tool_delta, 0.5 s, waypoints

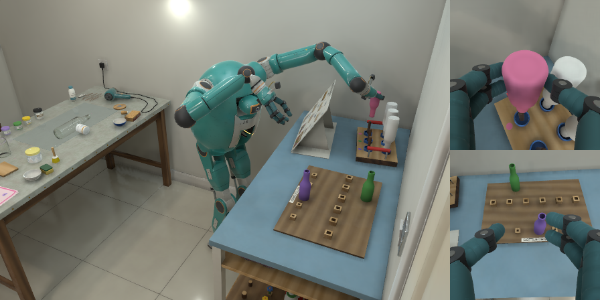R 241 688 1407, 69 65 -33, -43 0 -90, 47, tips 0 -32 146, 12 31 147, -12 32 147. L 760 784 1825, 64 50 58, 67 1 -74, 38, tips 0 28 145, 12 -27 146, -12 -28 146. Base. Camera 1037, -1 51 86, 100 1 0

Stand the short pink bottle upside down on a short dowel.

R500500500500500500499t500500500i500501500m500500500 L454499524501499499486t500477492i500518495m500518495 B500500500
